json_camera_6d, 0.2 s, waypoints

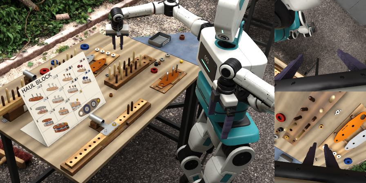R -113 -263 2269, -1 58 82, -100 -1 -1, 29. L 311 124 1493, -5 79 61, 21 61 -77, 128. Base. Camera 1319, 5 -79 -61
{"right": {"position": [-0.113, -0.263, 2.269], "rotation": [-0.008, 0.817, -0.577, -1.000, -0.014, -0.006], "gripper": 0.029}, "left": {"position": [0.311, 0.124, 1.493], "rotation": [0.977, -0.091, 0.192, 0.207, 0.608, -0.767], "gripper": 0.128}, "base": [0.000, 0.000, 0.000]}

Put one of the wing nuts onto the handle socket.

{"right": {"position": [-0.112, -0.289, 2.326], "rotation": [0.045, 0.838, -0.544, -0.998, 0.016, -0.058], "gripper": 0.029}, "left": {"position": [0.311, 0.124, 1.493], "rotation": [0.977, -0.091, 0.192, 0.207, 0.607, -0.767], "gripper": 0.128}, "base": [0.000, 0.000, 0.000]}
